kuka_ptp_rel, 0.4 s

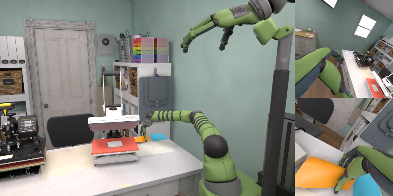R joints -59 -67 -89 70 -112 58 56, 116 -1024 18, 0 -2 -100, -9 -100 2, 47, tips 17 -3 144, 31 54 145, 7 65 148. L joints -73 -13 -14 84 -25 66 72, 350 21 713, 3 -77 -64, -100 -4 0, 118, tips 15 27 141, 23 -110 144, 6 -110 144. Torso joints 536. Camera 758 545 681, -38 -90 -18, -92 39 0

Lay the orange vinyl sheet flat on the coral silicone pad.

R: GRIP(40.5)
R: SET_middle({middle_x -1.0, middle_y -3.8, middle_z -0.5})
